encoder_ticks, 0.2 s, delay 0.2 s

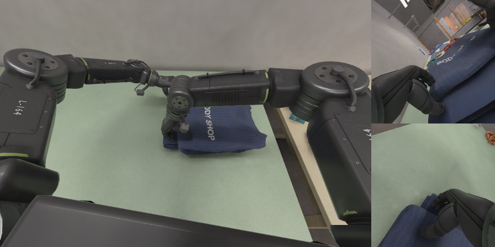R joints 91 8 -102 99 89 -66 -3, 390 76 883, 3 -42 -91, -7 90 -42, 50, tips 13 8 105, 18 70 105, 3 71 105, -10 71 102, -23 73 92. L joints 93 34 -127 66 7 48 73, 594 116 884, 6 -43 -90, -14 89 -43, 49, tips 13 -9 105, 18 -71 105, 4 -70 105, -10 -71 102, -23 -73 92. Torso joints 685. Base. Head 9 54. Camera 127 12 1345, 57 9 -81, 15 -99 0
3084,2136,891,3177,3066,1294,2015,50,13,8,105,18,70,105,3,71,105,-10,71,102,-23,73,92,3111,2440,602,2802,2133,2599,2875,49,13,-9,105,18,-71,105,4,-70,105,-10,-71,102,-23,-73,92,685,0,0,2048,2146,2666

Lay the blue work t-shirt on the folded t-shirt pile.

3080,2136,888,3174,3062,1297,2012,50,13,8,105,18,70,105,3,70,105,-10,71,102,-23,73,92,3103,2438,603,2796,2134,2599,2870,52,12,-6,105,18,-71,106,4,-71,105,-10,-71,102,-23,-72,92,685,0,0,2048,2146,2666
